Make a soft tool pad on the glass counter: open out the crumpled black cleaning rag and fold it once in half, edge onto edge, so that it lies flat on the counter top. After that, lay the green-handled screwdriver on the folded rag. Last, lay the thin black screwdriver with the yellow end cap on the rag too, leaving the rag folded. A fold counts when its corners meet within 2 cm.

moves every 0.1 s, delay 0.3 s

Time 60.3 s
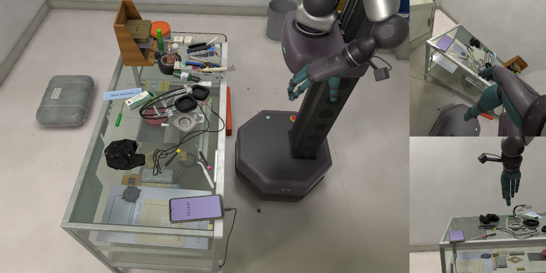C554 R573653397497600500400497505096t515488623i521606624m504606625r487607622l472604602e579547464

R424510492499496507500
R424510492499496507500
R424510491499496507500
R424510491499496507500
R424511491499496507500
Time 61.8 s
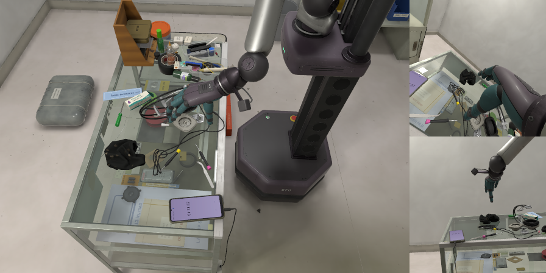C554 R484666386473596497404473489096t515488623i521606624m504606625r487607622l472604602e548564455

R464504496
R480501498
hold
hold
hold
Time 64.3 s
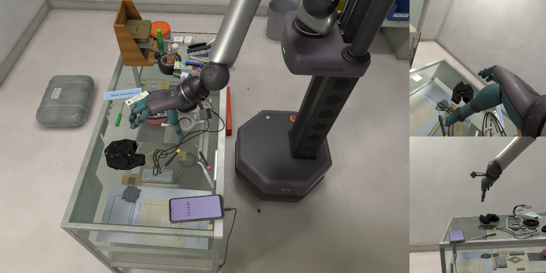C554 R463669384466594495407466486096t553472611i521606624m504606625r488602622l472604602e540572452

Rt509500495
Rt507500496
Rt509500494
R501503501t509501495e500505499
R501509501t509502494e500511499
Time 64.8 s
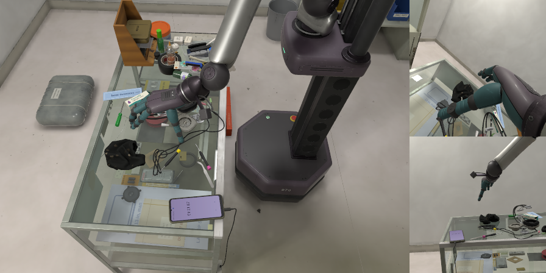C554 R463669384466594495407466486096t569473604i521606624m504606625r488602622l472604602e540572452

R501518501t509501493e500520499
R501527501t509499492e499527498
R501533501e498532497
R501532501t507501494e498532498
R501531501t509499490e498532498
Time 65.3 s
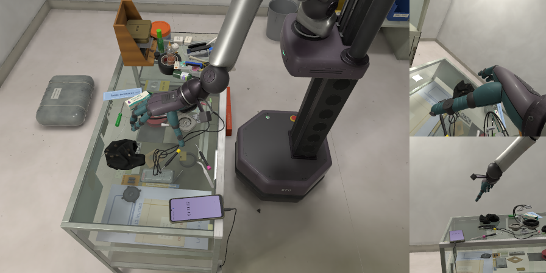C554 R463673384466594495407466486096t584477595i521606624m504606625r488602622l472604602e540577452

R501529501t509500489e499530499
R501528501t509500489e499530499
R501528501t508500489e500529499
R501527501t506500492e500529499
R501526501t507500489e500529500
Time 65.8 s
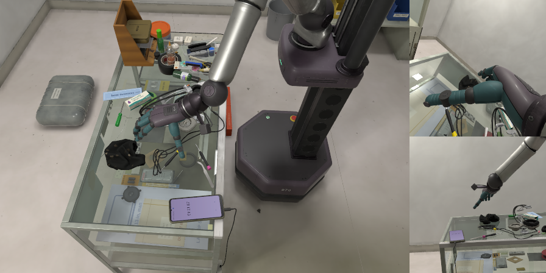C554 R463686384466594495407466486096t597483585i521606624m504606625r488602622l472604602e540589451

R501525501t507501488e500529501
R501521501t507500487e502527502
R501514501t506500486e502520501
Rt506502488e501511501
Rt505502488
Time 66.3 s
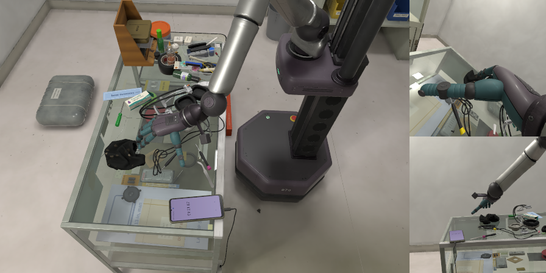C554 R463697384466594495407466486096t609490570i521606624m504606625r488602622l472604602e540600451

Rt504502490
Rt504502488
Rt503503490
hold
hold
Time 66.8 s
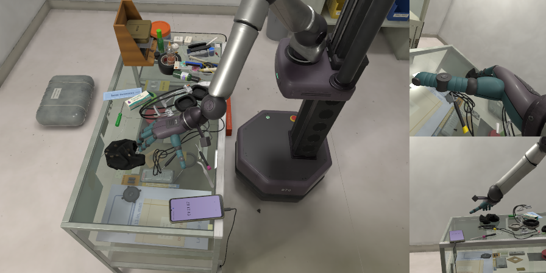C554 R463698384466594495407466486095t617495553i521606624m504606625r488602622l472604602e540602452

R499506500
R497516499
R493528498
R491537497
R491539497
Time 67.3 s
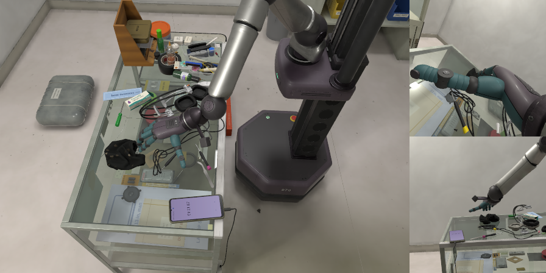C554 R463700384466594495407466486093t619497546i521606624m504606625r488602622l471603603e540603451

R493537499
R496531500
R498524501
R500516501
hold
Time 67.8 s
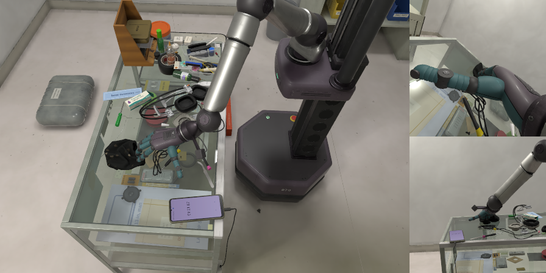C554 R460714383467594495407466486093t619497546i521606624m504606625r488602622l471603603e534613447

hold
hold
hold
R501501500
R501502500
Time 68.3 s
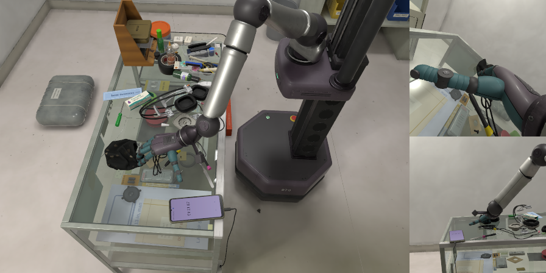C554 R459718383466594495407466486093t619497546i521606624m504606625r488602622l471603603e533615445

hold
hold
hold
hold
hold
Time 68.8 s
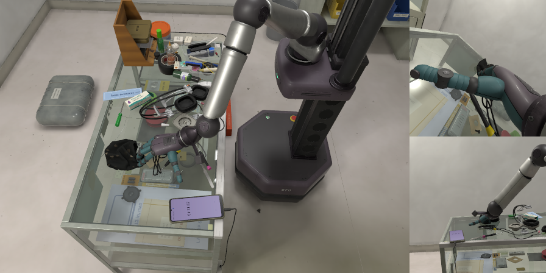C554 R459719382466594495407466486094t619497546i521606624m504607625r488602622l471603603e533616445

R500500501
hold
hold
R501502501
R501503501
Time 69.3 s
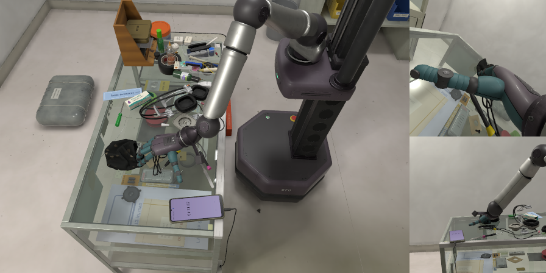C554 R459719382466594495407466486094t619497546i521606624m504607625r488602622l471603603e533616445

hold
hold
hold
R491502501
R480501501500499499500
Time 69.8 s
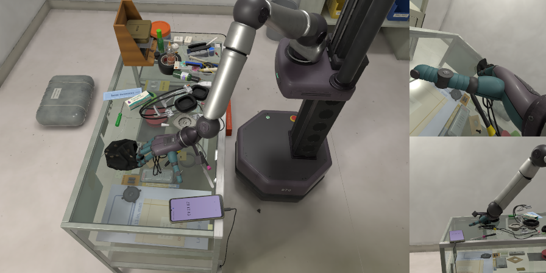C554 R459719382466594495407465486094t619497546i521606624m504608625r488602622l471603603e533616445

R469501501500498499500
R462501502
R458501502500498499500
R456501501500498499500
R456501501
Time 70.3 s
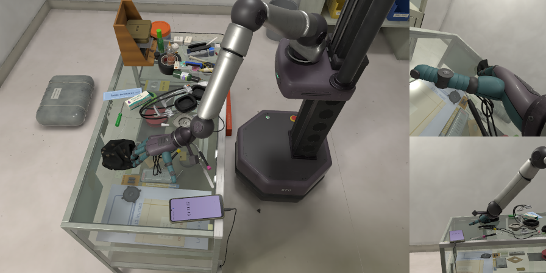C554 R452719382466594495407465485094t619497546i521606624m504608625r488602622l471603603e530620445

R455501501500498500500
R455501501500498500500
R455501501500497500500
R455501502
R456501502499498499500
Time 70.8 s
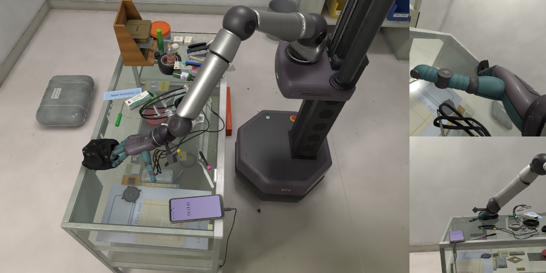C554 R434720382466594494408465483095t619497546i521606624m504608625r488602622l471603603e525629447

R460501501499498499500
R465501502
R477501502
hold
hold
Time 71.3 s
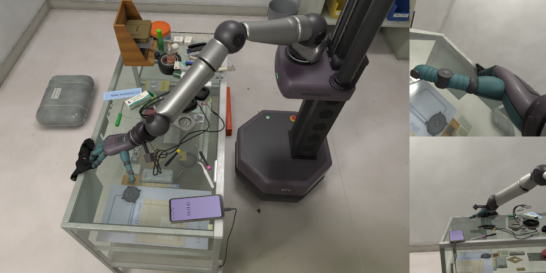C554 R418719382466594493408466480095t619497546i521606624m504608625r488602622l471603603e519642449

R499501502
hold
hold
hold
hold
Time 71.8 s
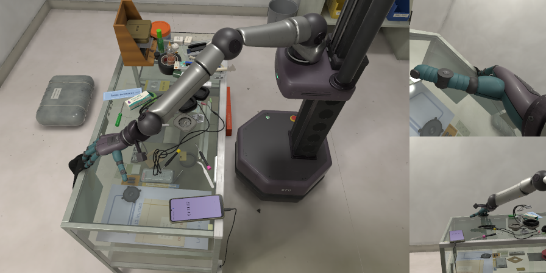C554 R414719382466594493408465480095t619497546i521606624m504608625r488602622l471603603e518646449

hold
hold
hold
hold
hold
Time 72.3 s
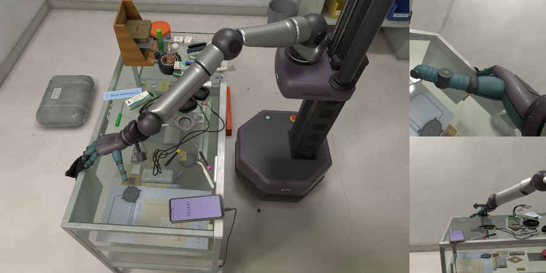C554 R414719382466594492408465480095t619497546i521606624m504608625r488602622l471603603e518647449

hold
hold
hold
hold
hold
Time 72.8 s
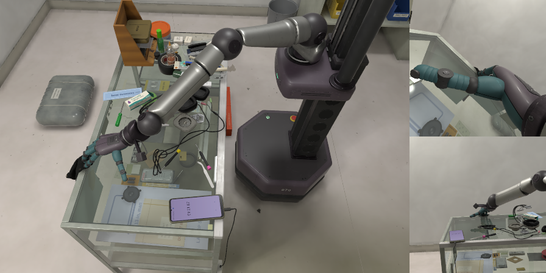C554 R414719382466594492408465480095t619497546i521606624m504608625r488602622l471603603e518647449

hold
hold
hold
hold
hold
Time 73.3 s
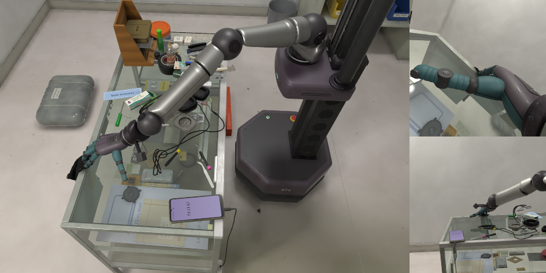C554 R414719382466594492408465480095t619497546i521606624m504608625r488602622l471603603e518647449

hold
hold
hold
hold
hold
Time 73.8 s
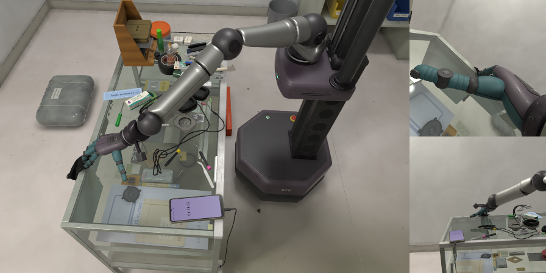C554 R414719382466594492408465480095t619497546i521606624m504608625r488602622l471603603e518647449

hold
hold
R511501500
R521501500
R531501500
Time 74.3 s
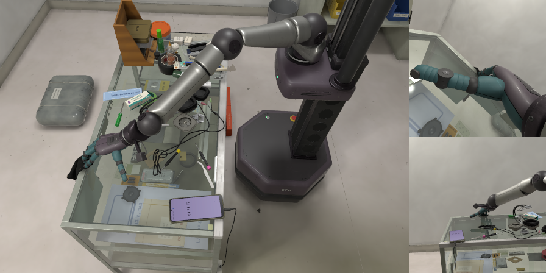C554 R414719382466594492408465480095t619497546i521606624m504608625r488602622l471603603e518647449

R538501500
R541501500
R543501500500501499500
R543501500
R543501500
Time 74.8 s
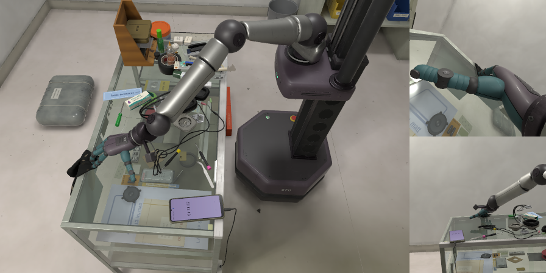C554 R424720382466594492408465480095t619497546i521607624m504609625r488602622l471603603e521636448

R543501499501501499500
R543501499
R544501499
R544501499500501499500
R544501499
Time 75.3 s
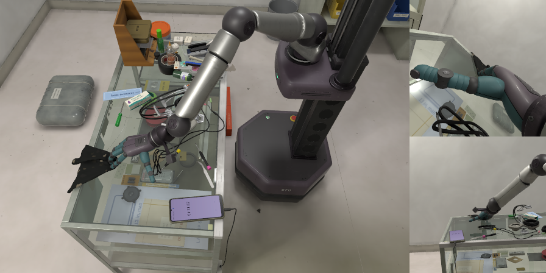C554 R440720381466594493408465481095t619497546i521607624m504609625r488602622l471603603e527625446

R542501499500501499500
R540501499
R535501500
R525501500
hold
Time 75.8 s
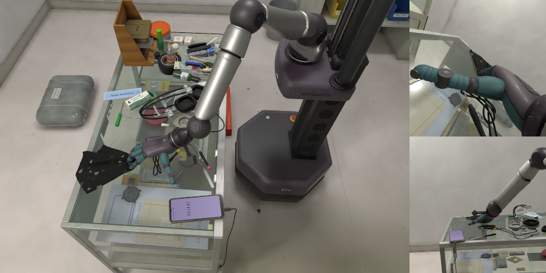C554 R455720380466594493408465483095t619497546i521607624m504609625r488602622l471603603e532618444

hold
hold
hold
hold
R501501492500497499500
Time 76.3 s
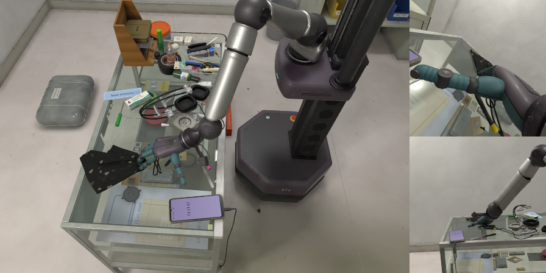C554 R461720380466594494408465483095t619497546i521607624m504609625r488602622l471603603e533616444

R500501483500493499500
R499501472500489499500
R500501465500486499500
R503501461500485499500
R506501460500485499500
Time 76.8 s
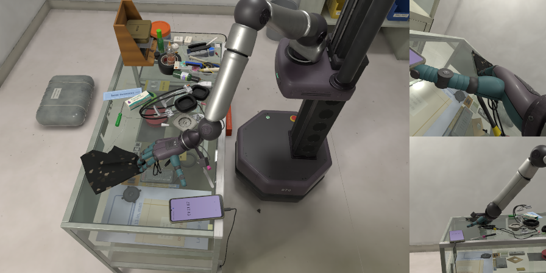C554 R461720376466594492409465478095t619497546i521607624m504609624r488602622l471603603e533617443

R509501459500485499500
R511501460500486499500
R512501463500487499500
R511501469500489499500
R509501478500492499500
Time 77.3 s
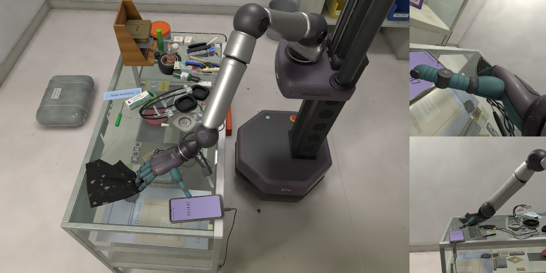C554 R462720361468594486415466461095t619497546i521607624m504609624r488602622l471603603e533622439

hold
hold
hold
hold
R502501501500499500500
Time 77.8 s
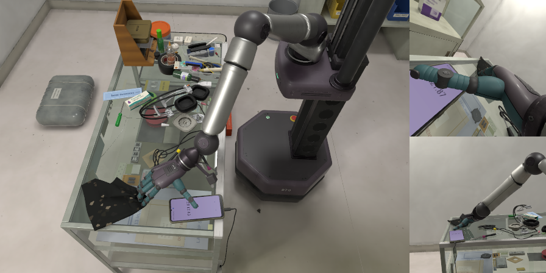C554 R465720352470594483419466453095t619497546i521607624m504609625r488602622l471603603e534624437

hold
hold
hold
hold
R501491501500500499500
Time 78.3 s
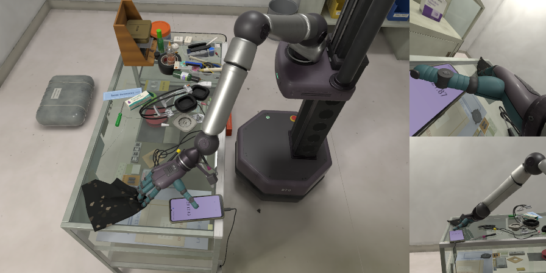C554 R465720352470594483419465453095t619497546i521607624m504609625r488602622l471603603e533624437

R500482501500499499500
R492473504500496499500
R482469509500493500500
R467473516500487500500
R455480521500482500500
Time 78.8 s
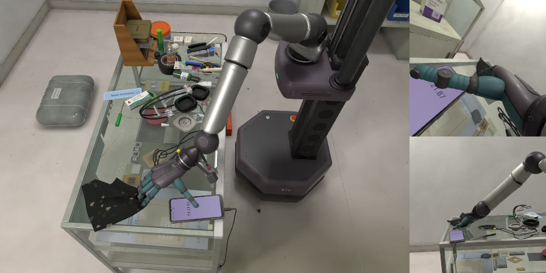C554 R464716352471594482420466452094t619497546i521606624m504607625r488602622l471603603e534622438

R447486525500479500500
R445488525499479500500
R453489521499481500500e494519494
R464491517500485500500
R478494511500490500500
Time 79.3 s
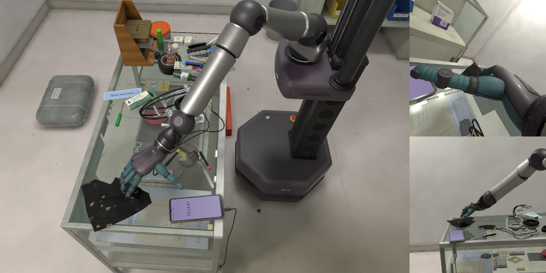C554 R448709359475594477432466435094t619497546i521606624m504607625r488602622l471603603e530621444

hold
hold
hold
hold
R501499501
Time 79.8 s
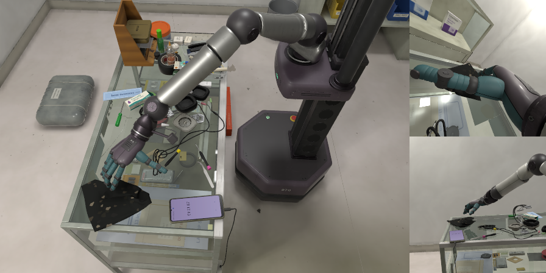C554 R438707363479594473441466427094t619497546i521606624m504607625r488602622l471603603e528626443

hold
hold
hold
R502498501
hold
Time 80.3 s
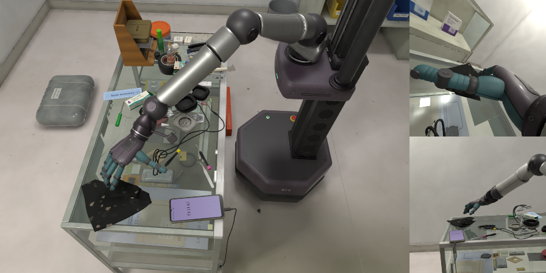C554 R438707363479594473441466427094t619497546i521606624m504607625r488602622l471603603e528626443

hold
hold
R501505509500495500500
R502512518500490500500
R502519528500484500500
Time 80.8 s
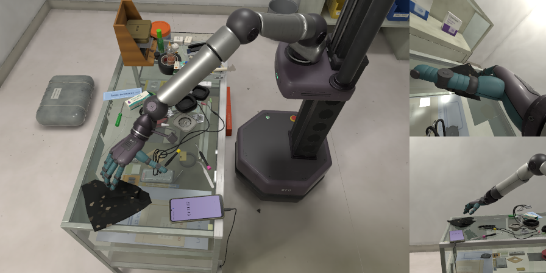C554 R438706363479594473441466427094t619497546i521606624m504607625r488602622l471603603e528626443

R503522532499482500500
R503523529499483500500
R503522523499486500500
R503521514
R502517508500495500500
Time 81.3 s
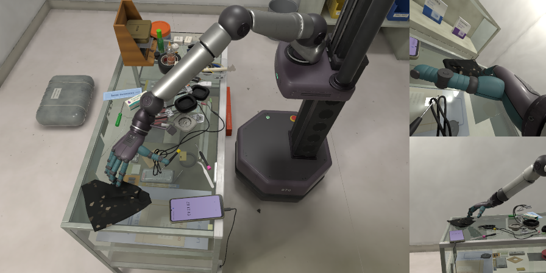C554 R439713372484594470455466417094t619497546i521606624m504607625r488602622l471603603e521629453

R502512504
hold
hold
hold
hold
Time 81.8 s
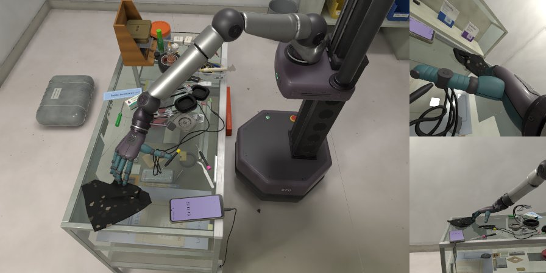C554 R440720375486594469462466414094t619497546i521606624m504607625r488602622l471603603e518634456

R501500494500501500500
R501500486500503500500
R502500478500504500500
R503500474501506500500
R503500474501506500500
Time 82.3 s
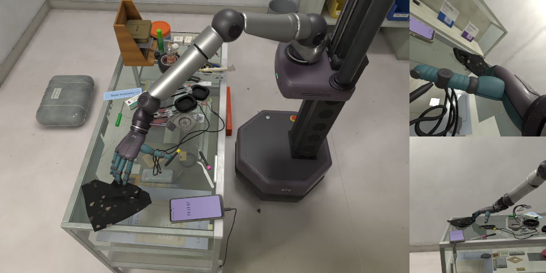C554 R440720374486594468461465414094t619497546i521606624m504607625r488602622l471603603e518635455

R503500476501505500500
R502500483
R502500491500502500500
hold
hold
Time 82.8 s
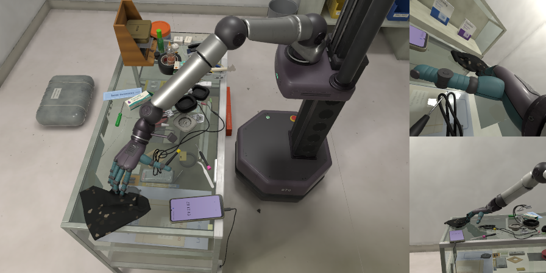C554 R440720365484594470456466417094t619497546i521606624m504608625r488602622l471603603e521637448

hold
hold
R501501497
R502502493500501500500
R502502487500502500500
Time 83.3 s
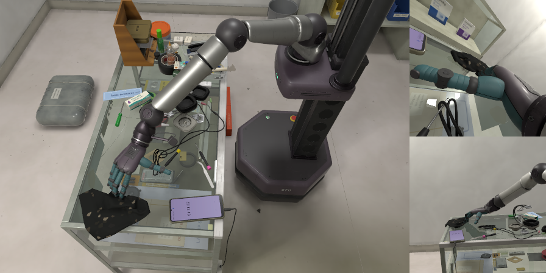C554 R440720363483594470455465418094t619497546i521606624m504608625r488602622l471603603e521637448

R502502484501503500500
R502502487
R502502492501502499500
hold
hold
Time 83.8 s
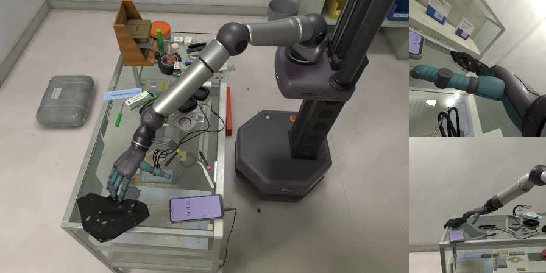C554 R440720359482594470453465419095t619497546i521607624m504608625r488602622l471603603e522640444

hold
hold
hold
hold
hold
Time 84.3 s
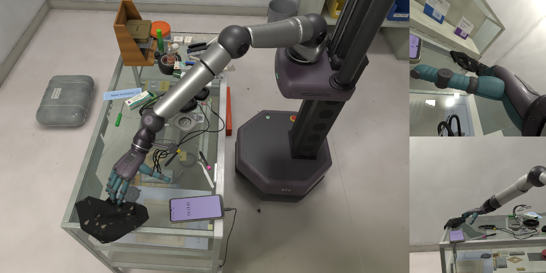C554 R440720358482594470452465420095t619497546i521607624m504608625r488602622l471603603e523640443

R504501493501502500500
R504501485501505500500
R505501477501507499500
R505501474501509499500
R506502472501509499500
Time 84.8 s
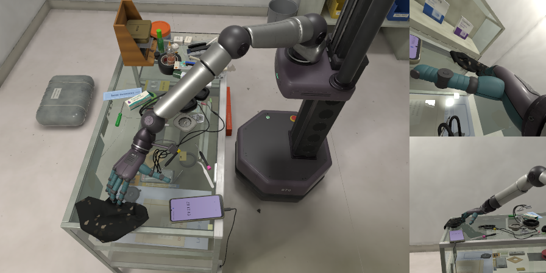C554 R440720356482594470451465420095t619497546i521607624m504608625r488602622l471603603e524641442

R506502471501509500500
R506502472501509500500
R506501474500508500500
R505501481
hold
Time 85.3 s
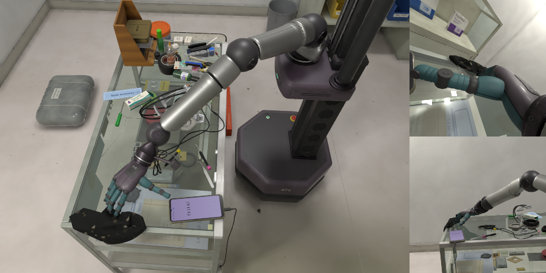C554 R440720346478594473441465427095t619497546i521607624m504609625r488602622l471603603e530646431

R503501496501501499500
hold
R503501501
hold
hold
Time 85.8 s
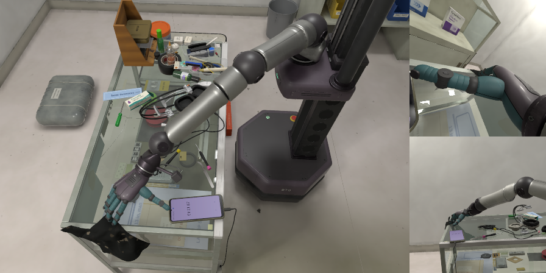C554 R441720341477594474438465430095t619497546i521607624m504608625r488602622l471603603e534650426

hold
hold
hold
hold
hold
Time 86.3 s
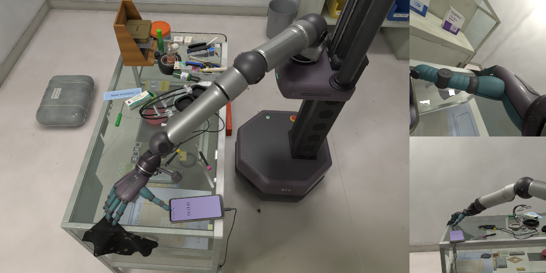C554 R441720341477594474438465430095t619497546i521607624m504608625r488602622l471603603e534650426

hold
hold
hold
hold
hold
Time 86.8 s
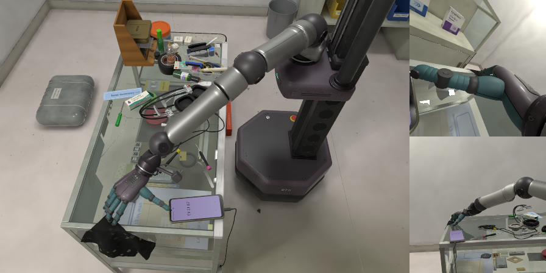C554 R441720341477594474438465430095t619497546i521607624m504608625r488602622l471603603e534650426

hold
hold
hold
hold
hold
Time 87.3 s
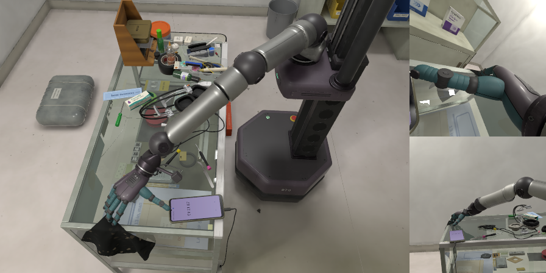C554 R441720341477594474438465430095t619497546i521607624m504608625r488602622l471603603e534650426

hold
hold
R503501511500503500500
R505501521500506500500
R507501531500510499500
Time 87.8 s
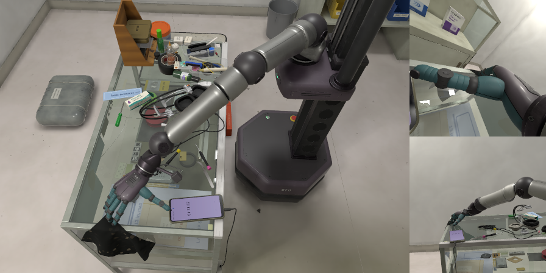C554 R441720341477594474438465430095t619497546i521607624m504608625r488602622l471603603e534650426

R508501537501511499500
R509501539501512499500
R509501540501512499500e487465530
R510501540501512499500e484470534
R511501540501513499500
